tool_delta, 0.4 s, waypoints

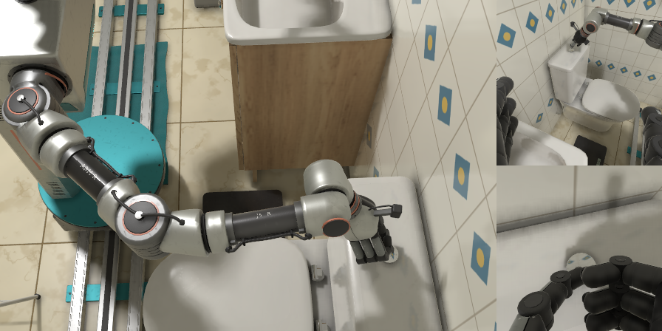R 257 1131 411, 58 79 -19, -18 -11 -98, 0, tips 0 0 145, 23 11 109, 0 11 108, -23 11 109. L -62 817 1022, 37 42 -83, -92 4 -39, 126, tips 0 76 145, 23 -74 147, 0 -74 147, -23 -74 147. Camera 1977, -2 88 47, 100 2 0

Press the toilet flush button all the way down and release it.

R494498523500501500500t500499500i500500500m500501500r500500500 L500500500500500500500
